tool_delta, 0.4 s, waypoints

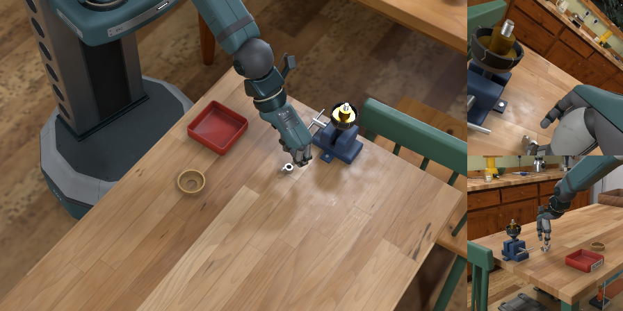R 143 1115 768, 6 100 4, 58 0 -81, 17, tips 15 24 124, 15 70 125, 7 43 70. Camera 1165, 1 83 56, 100 -2 0

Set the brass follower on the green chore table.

R531492464497522524501t500500500i500500500m499501505
